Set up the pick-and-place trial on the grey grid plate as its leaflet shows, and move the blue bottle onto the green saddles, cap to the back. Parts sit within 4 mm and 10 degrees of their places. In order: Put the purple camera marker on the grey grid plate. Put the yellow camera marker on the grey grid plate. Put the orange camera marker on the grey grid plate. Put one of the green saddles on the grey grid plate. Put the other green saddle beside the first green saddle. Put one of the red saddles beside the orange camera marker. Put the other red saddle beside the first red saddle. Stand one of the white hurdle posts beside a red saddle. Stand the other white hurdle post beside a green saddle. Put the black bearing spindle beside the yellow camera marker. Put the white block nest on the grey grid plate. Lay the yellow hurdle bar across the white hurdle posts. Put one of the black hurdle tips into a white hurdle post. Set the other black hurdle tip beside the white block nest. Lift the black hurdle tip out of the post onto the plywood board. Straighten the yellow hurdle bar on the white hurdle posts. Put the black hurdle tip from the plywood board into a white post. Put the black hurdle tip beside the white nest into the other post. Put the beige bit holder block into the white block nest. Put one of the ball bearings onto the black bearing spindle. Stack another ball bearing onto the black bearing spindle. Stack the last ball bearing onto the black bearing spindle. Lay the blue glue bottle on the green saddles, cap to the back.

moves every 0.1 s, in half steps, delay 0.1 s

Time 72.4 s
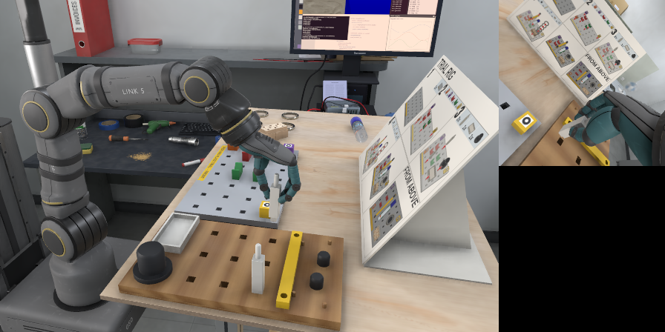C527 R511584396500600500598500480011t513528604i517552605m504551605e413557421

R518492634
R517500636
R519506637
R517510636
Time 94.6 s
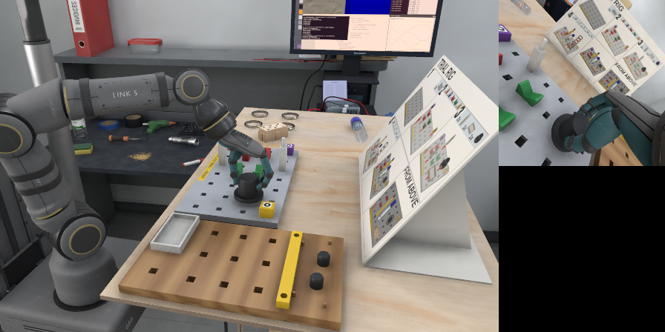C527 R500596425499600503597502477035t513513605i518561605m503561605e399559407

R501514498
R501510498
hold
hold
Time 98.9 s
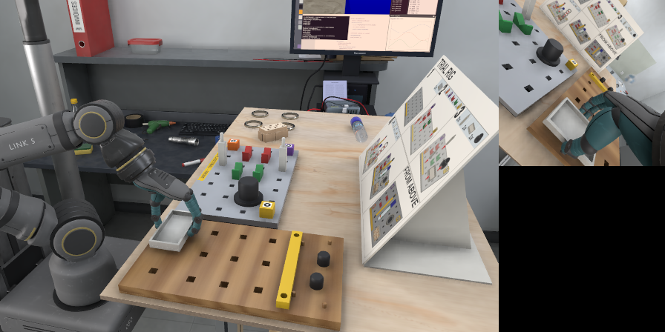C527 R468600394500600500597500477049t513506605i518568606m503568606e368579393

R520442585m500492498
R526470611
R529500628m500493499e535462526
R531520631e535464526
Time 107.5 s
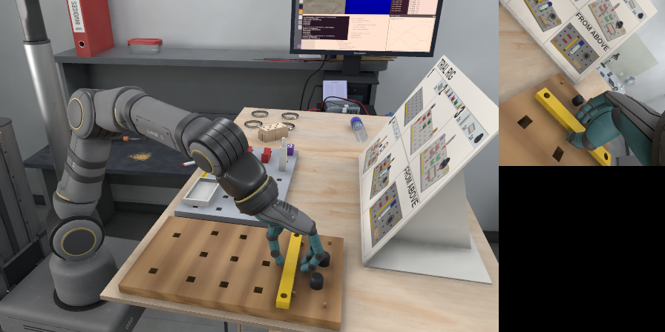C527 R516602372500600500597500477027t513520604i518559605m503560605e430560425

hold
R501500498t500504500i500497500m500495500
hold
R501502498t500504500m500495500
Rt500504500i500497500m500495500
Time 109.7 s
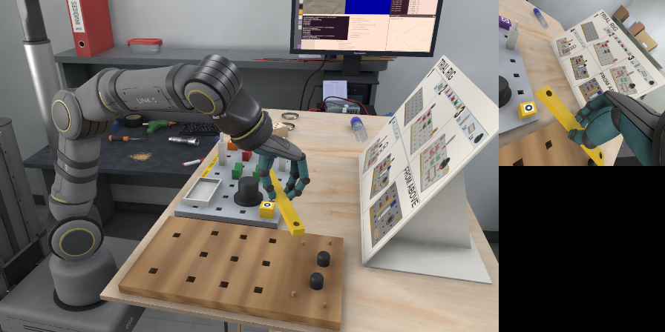C527 R513582393500600500596500527013t513524604i518549605m504550605e424558422

R480488618500448500500
R480490618502448501500
R477490619502448501500
R477490619502446501500
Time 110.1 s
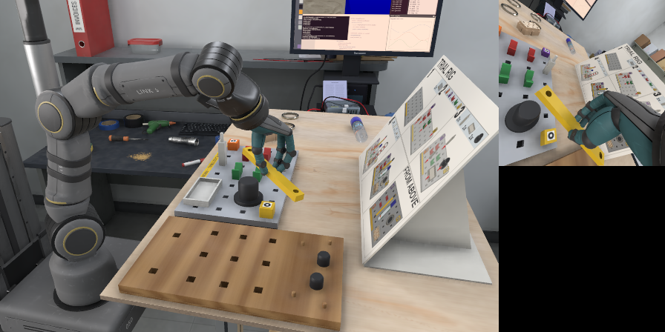C527 R510580412500600500585500553013t513524604i518549605m504550605e419557421

R478490617502446501500
R480490618502446501500
R480490618502448501500
R480490618500448500500
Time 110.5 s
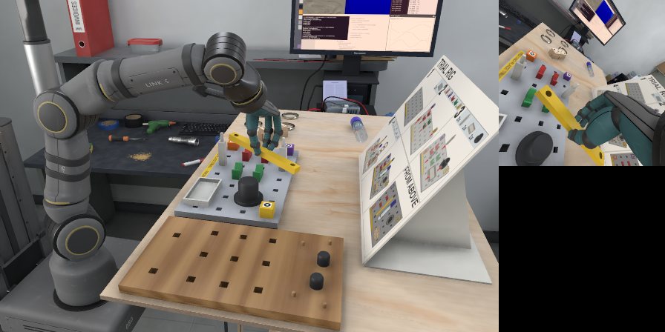C527 R506579431500600500566500575013t513524604i518549605m504550605e419557422

R480492618500448500500
R479496615500448500500m500494498e525508537
R479504609502450501500
R484514582502458501500
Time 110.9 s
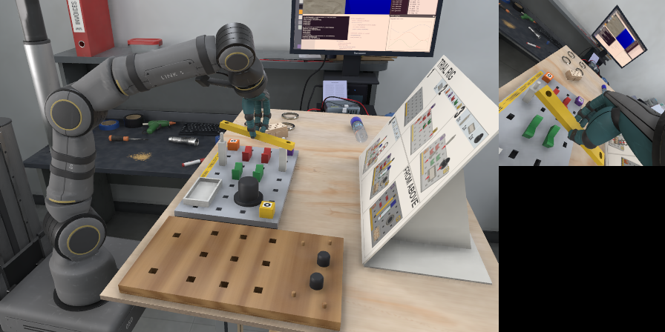C527 R503578450500600500542500591013t513524604i518549605m504550605e422558426

R490524554502470501500
R494522528
hold
hold
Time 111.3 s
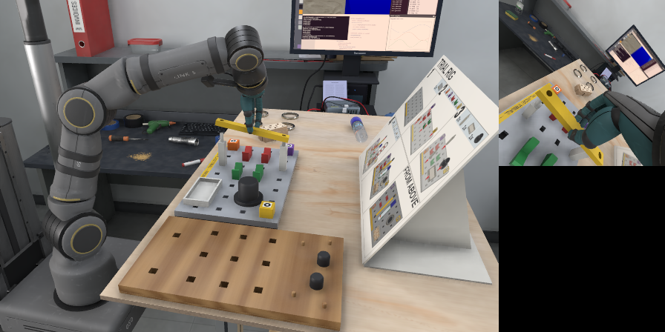C527 R501580461500600500524500597013t513524604i518549605m504550605e424559430

R501500498500498500500
hold
hold
hold
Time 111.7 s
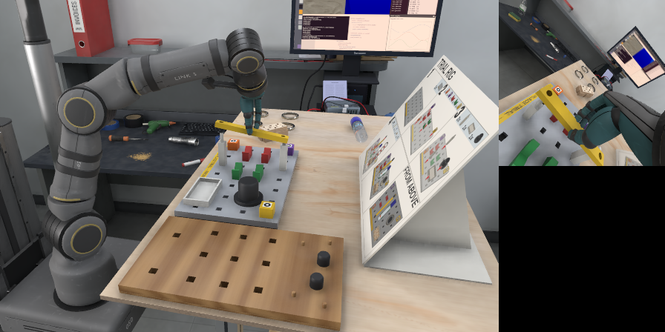C527 R501581461500600500523500597013t513524604i518549605m504550605e424559430

hold
R501500498
R501500498502500496500
R500500500502502490500
R498500499501502483500
R496500498502504481500
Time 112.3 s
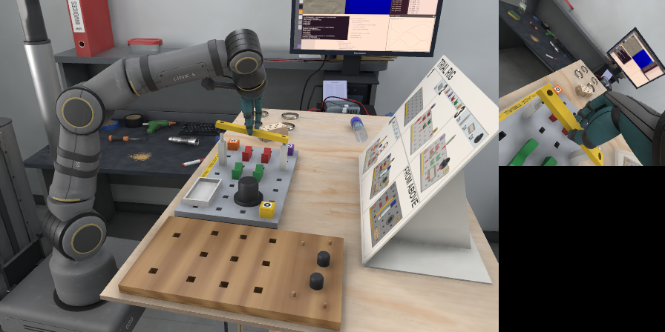C527 R501581462503600501523499597013t513524604i518549605m504550605e423559429

R496500500501504478500
R497500501501504478500
R497500501502502481500
R498504499
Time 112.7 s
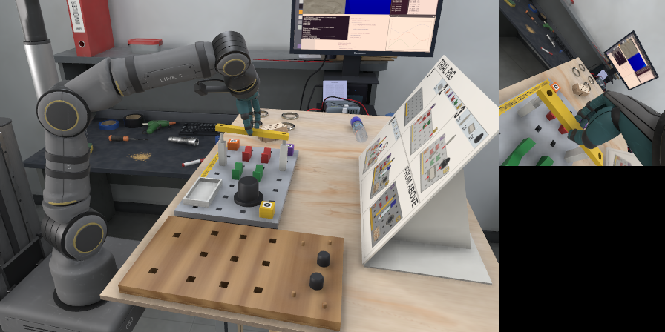C527 R501582462514599501525496597013t513524604i518549605m504550605e417557424

R501508498
R501512498
R502514496
R501514498
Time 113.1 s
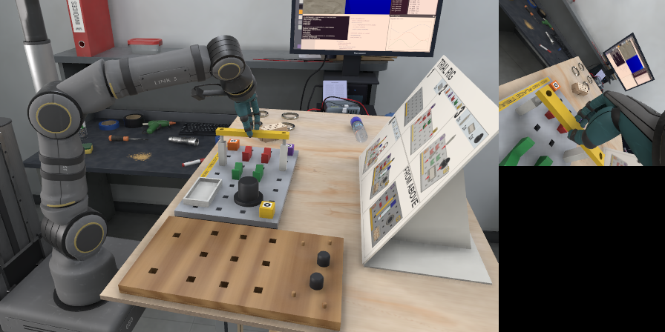C527 R501583462518598501525494597013t513524604i518549605m504550605e415557421

R501512498
R501512498
R501512498
R501512498
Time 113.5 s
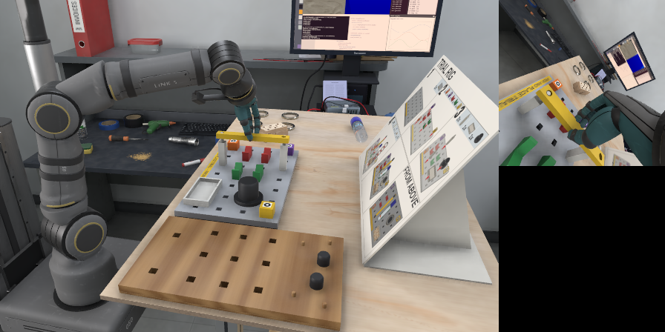C527 R501585462518598501525494597013t513524604i518549605m504550605e414557421

R501512498
R501512498
R501510498
hold
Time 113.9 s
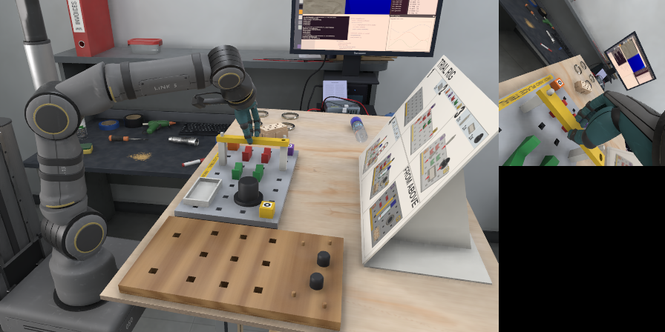C527 R501587462518598501525494597013t513524604i518549605m504550605e414557420

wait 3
Rt501515496i500490497m500496499
Rt500505499i500497499m500499500
Rt500499500i500501500m500501500
Rt500499500i499501500m500501500
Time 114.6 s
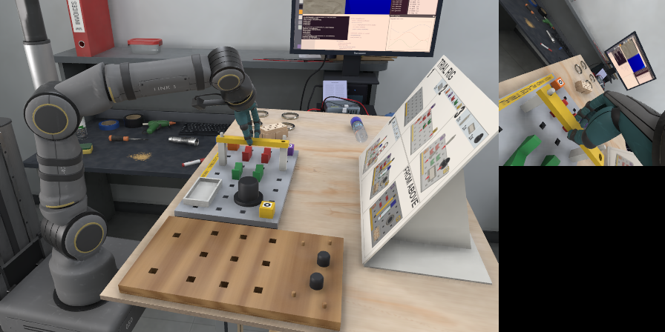C527 R501587462518598501525494597014t513523605i518549606m504550605e414557420

Rt500499500i500502500m500502500
R501498498t500498500i500502500m500503500
R501488498t500495500i500508500m500507500
R501480498t500494500i500508500m500507500
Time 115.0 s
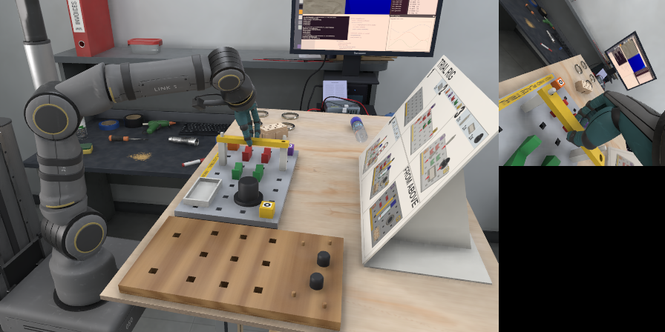C527 R501588462517598501525494597018t513521605i518552606m504553605e414557420

R501480498500502500500t500497500m500506500
Rt499500500
Rt500502500
hold
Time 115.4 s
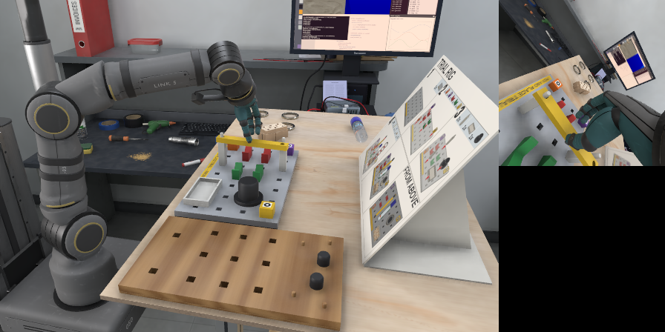C527 R501585462518598501526495597029t513517605i518559606m504559605e414557421

hold
Rt500501500i500501500
Rt500497501i500505501m500497498
Rt499488501i498514501m500486489
Rt499478500i496523500m501478473
Rt500475498i495524497m501481465
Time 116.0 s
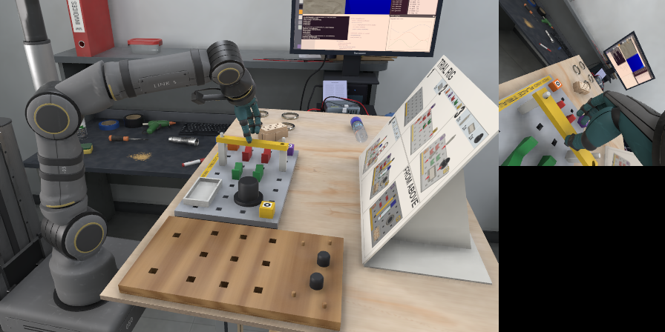C527 R501585462518598501526495596034t512513606i517568607m504551599e414557421

Rt501481498m501490472
Rt501489498m501498483
hold
Ri500504499m500500496
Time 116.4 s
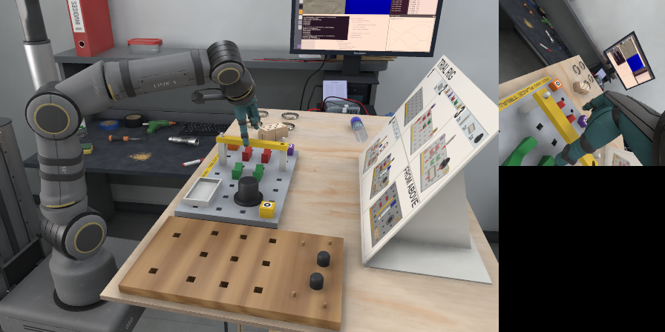C527 R501585462518598501526495596058t513490604i513585605m505536566e414557421

R502498494t500502500i500498500
R506488481502510501500t500508501i500492500
R515478461502522501500t500513501i500488500m500500499
R522480435504534502500t500515501
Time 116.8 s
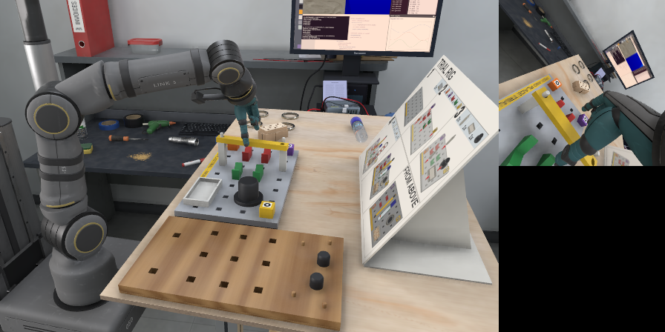C527 R501584461517598501528494596051t513494604i513580606m505536563e414557420

R528488414506544502500t500513500i500492499
R534498401506548502500t500512500i500489500
R536504396506550502500t500512500i500488500
R535508395506550502500t500505500i500495500
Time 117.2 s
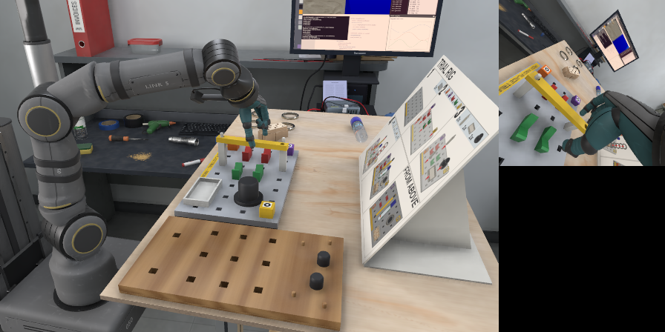C527 R506582448516599500549492587029t513510605i513567605m505537562e412557418

R535510395506552502500t500499500
R535512393506552502500t500502500i500498500
R535512393505552504500
R535512393505550504500t500504500
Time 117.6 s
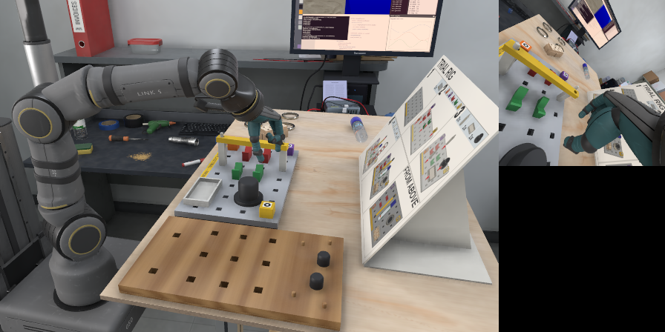C527 R511584432514599499571491570024t513513605i513563605m505536562e411557417

R535512393506550502500t500505499i501495499
R537512394504550502500t500512498i501487498m500500498
R536512396504552502500t500502500i500498500m500501500
R537512394504552502500t499498501i499504501m500500501
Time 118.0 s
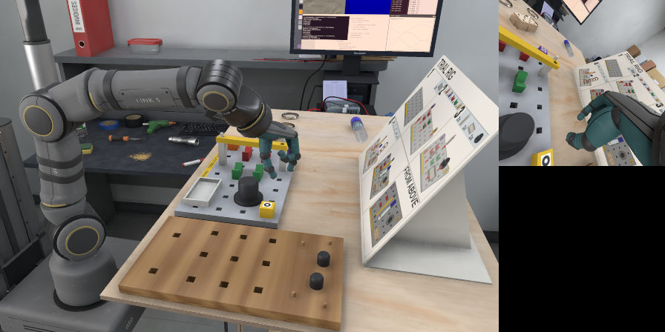C527 R516586415512599498587490548011t513522604i514555604m505536561e414557418

R535512395506552502500i499507501m500500501
R535512393506552502500t500497500e553510528
R535514393506552502500
R536514396504550502500
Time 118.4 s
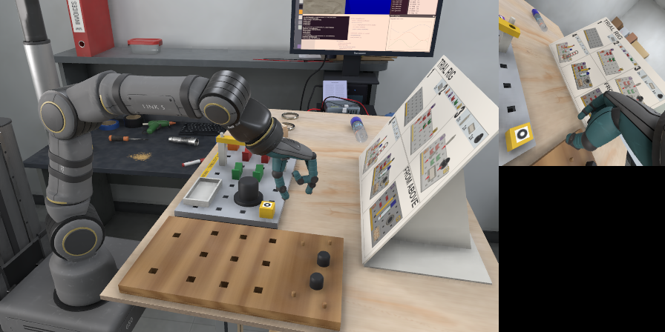C527 R521588399510600498597491521018t513518605i513561605m505537562e420558421

R536516396504550502500
R534520397504550502500
R533526403506548502500
R524532425504540502500
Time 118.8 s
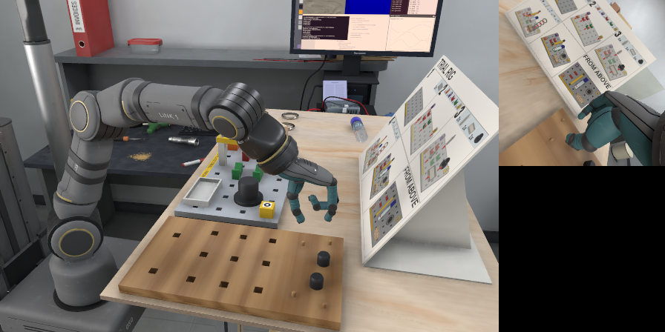C527 R527591383508600498600492494018t513518604i513561605m505537562e431561424

R515534450502530501500
R507526473
R503516488500508500500
hold
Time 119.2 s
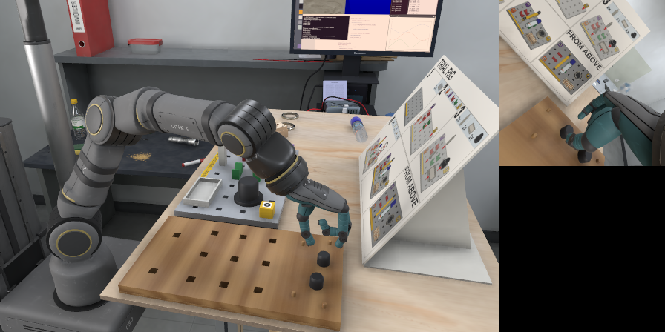C527 R529595375507600499597493478018t513518604i513561605m505537562e438564424

hold
hold
hold
R501512498
R501526498
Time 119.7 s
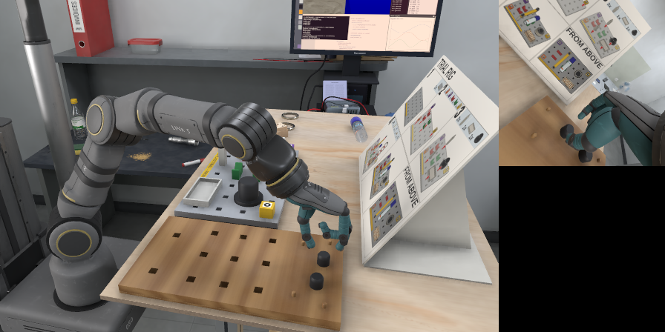C527 R529596375507600499597493478018t513518604i513561605m505537562e438564425

R501534498
R500532500
R500522500
hold
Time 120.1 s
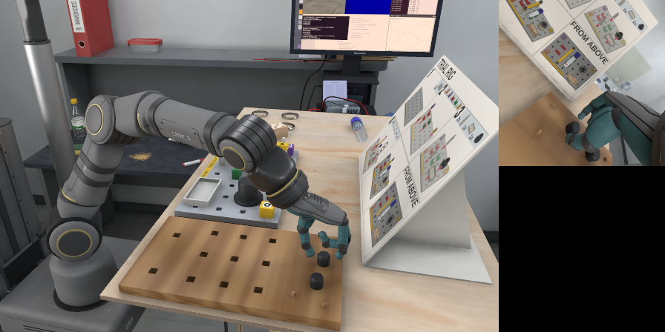C527 R529601375507600499597493478018t513518604i513561605m505537562e438564425

hold
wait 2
R499500497t500502500i500498500
R499502497t500505500i500496500
Ri500496500
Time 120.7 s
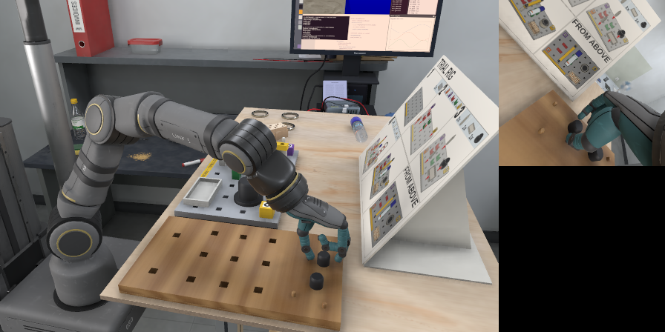C527 R529602375507600499597493478017t513518604i513560605m505537562e438563425

Rt500504500i500496500
Rt500504500i500496500
Ri500496500
Rt500503500i500495500
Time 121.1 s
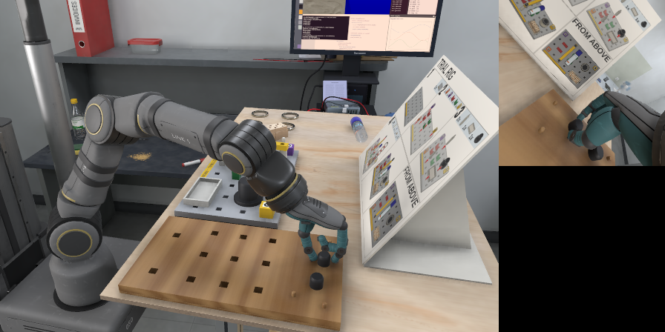C527 R529602374507600499597493478010t513523604i513556605m505536562e437563425

Rt500501500i500497500
Rt500503499i500497499
R500496500t500507498i501493498m500500498
R499476508t501510497i502490497m500500497
R497452523e493496510
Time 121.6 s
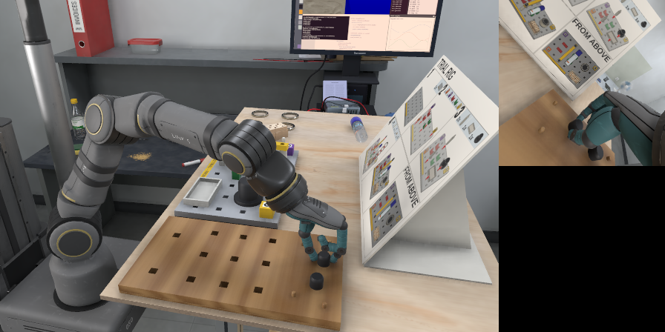C527 R529602374507600499597493478008t513524604i513553605m505537562e437563425

R492440558t501510497i501490497m500500497e473488521
R489440596m500500497e453482528
R484448624e435478529
R482454638m500500497
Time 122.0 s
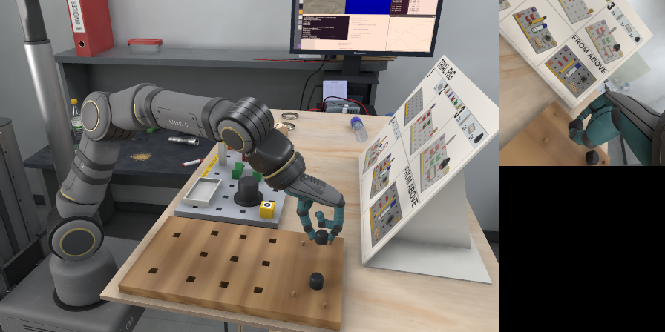C527 R528594382507600498597493478006t513526604i513553605m505537558e434562427

R480460642
R482464643
R481468644m500500498e451490512
R482470647
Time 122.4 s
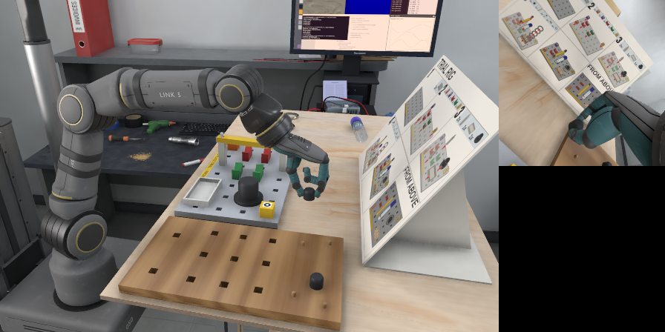C527 R526587404507600498597493478006t513526604i513553605m505537555e423559430

R480468648
R480468648m500501498
R480468648
R480472646
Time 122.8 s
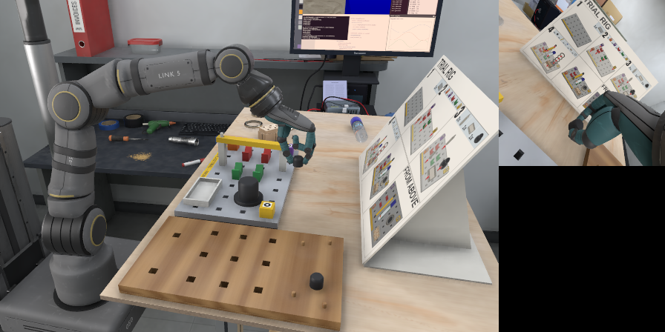C527 R523582427507600498597493478006t513526604i513553605m505537554e418558435

R482478638
R484486624
R488502593
R492516560
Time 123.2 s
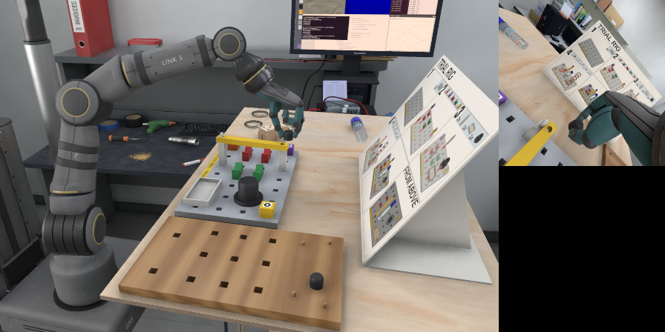C527 R520579449507600498597493478007t513526604i513553605m505538552e418561444

R495518531
hold
hold
hold
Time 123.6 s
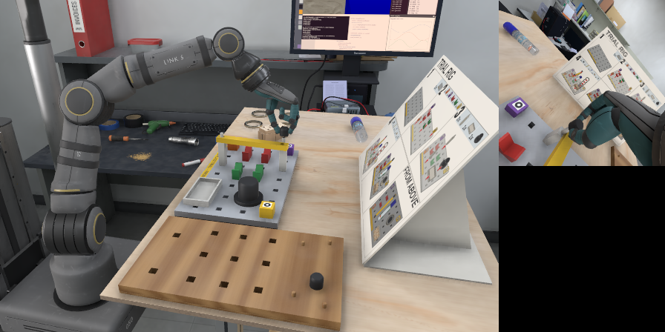C527 R519581457507600498597493478007t513526604i513553605m505538552e417562447

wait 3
R502500496
R502500494
hold
hold
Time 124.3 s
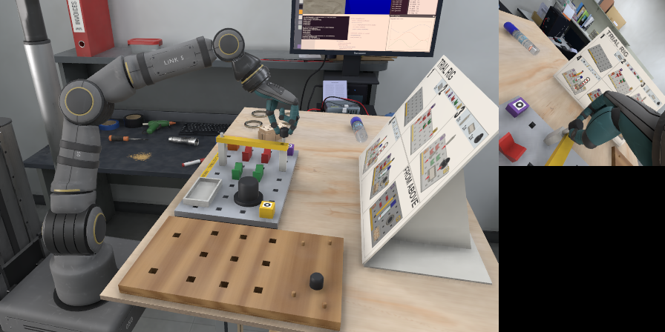C527 R519581457507600499597493478007t513526604i513553605m505538552e417562447

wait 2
R499500497503500499500
R499504497
R499508497503500497500
R499510497
